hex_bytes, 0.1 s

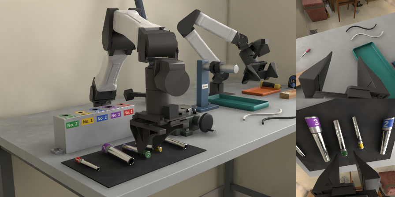R -7 284 824, 1 100 -1, 75 0 67, 45. L 477 208 1430, 24 63 -74, -97 12 -21, 75. Camera 316, 0 20 98, 100 2 0

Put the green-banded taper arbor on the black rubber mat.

7D57E9728809727817679800800800800800800000
